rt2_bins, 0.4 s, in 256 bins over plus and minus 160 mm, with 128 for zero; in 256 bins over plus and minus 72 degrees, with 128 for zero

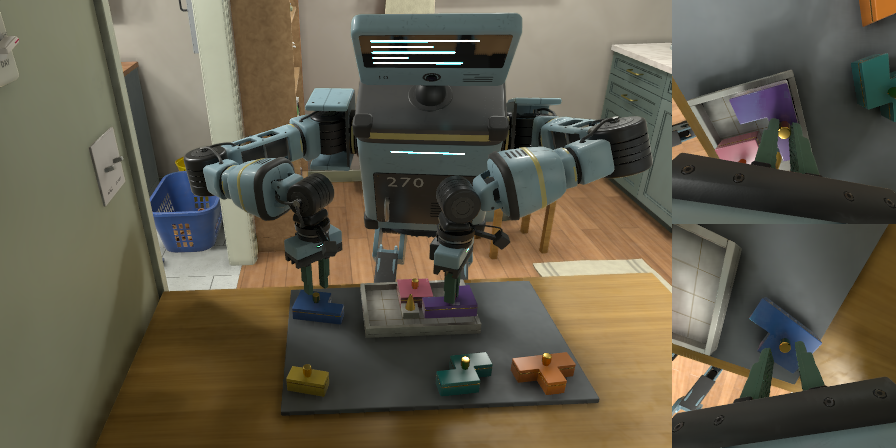R 465 -218 85, 0 0 -100, 73 -69 0, 28. L 474 60 92, 1 1 -100, 95 -31 1, 14. Base. Camera 1399 -6 737, -87 -15 -47, -16 99 -3

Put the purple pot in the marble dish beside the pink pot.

0 127 127 121 128 128 128 189 128 126 124 128 128 128 255 128 128 128
